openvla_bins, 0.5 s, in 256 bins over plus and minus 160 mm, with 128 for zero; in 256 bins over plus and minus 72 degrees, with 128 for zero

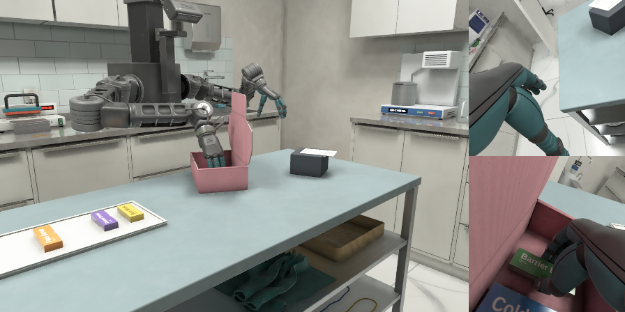R -43 65 1138, 18 95 27, 20 23 -95, 30, tips 15 25 124, 21 70 126, 4 70 124, -12 70 122. L 167 -190 1624, 1 97 24, -89 -11 45, 96, tips 15 12 123, 21 -106 124, 4 -106 125, -13 -107 122. Base. Camera 356, -1 -97 -24

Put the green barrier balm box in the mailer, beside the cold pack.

128 128 128 128 128 128 100 128 117 130 128 137 129 128 133 128 128 133 128 128 128 128 128 128 128 255 128 128 128 128 128 128 128 128 128 128 128 128 128 128 128
